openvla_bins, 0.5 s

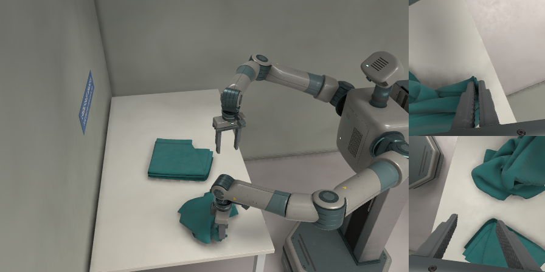R 98 53 1532, -2 78 63, -94 19 -27, 72. L 69 381 1373, 1 79 61, -13 60 -79, 7. Base. Camera 2007, -1 -80 -60

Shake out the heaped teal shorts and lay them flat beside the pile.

141 170 117 126 181 167 117 125 132 114 128 121 122 16 128 128 128
